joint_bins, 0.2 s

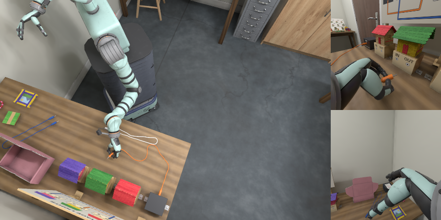R joints 131 58 -71 137 -142 78 -58, 355 69 442, 20 75 -63, 96 -4 26, 81, tips 13 -10 103, 18 89 104, 3 90 105. L joints -2 12 51 117 20 -80 106, 300 645 42, 67 23 -71, 34 -94 2, 1, tips 16 -29 90, 15 -47 92, 5 -38 53. Torso joints 224. Base. Camera 134 970 1210, -18 -34 -92, -89 46 0

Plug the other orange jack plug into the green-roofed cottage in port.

128 128 128 128 128 128 128 255 128 128 128 128 128 128 128 128 128 146 130 136 115 104 117 144 0 128 128 128 128 128 128 128 128 128 128 128 128 128
